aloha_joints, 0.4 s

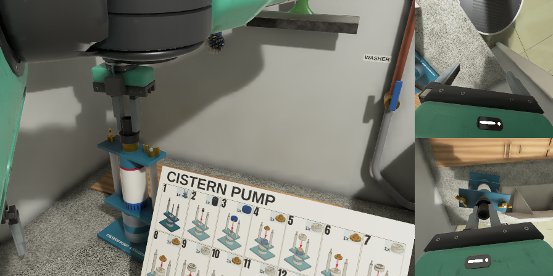R joints 93 61 -110 123 82 -75 -80, 464 -284 1093, 0 0 -100, -60 -80 0, 23. L joints 13 10 -54 116 18 -115 61, 347 2 942, 0 0 -100, 0 100 0, 110. Torso joints 836. Base. Camera -203 -198 1402, 83 -32 -46, -36 -93 0
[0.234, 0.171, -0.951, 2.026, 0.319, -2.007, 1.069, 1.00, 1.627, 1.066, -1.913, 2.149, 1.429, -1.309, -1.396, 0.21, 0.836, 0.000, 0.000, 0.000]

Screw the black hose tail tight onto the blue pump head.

[0.233, 0.173, -0.950, 2.024, 0.319, -2.002, 1.068, 1.00, 1.598, 1.066, -1.882, 2.147, 1.420, -1.321, -0.519, 0.00, 0.837, 0.000, 0.000, 0.000]
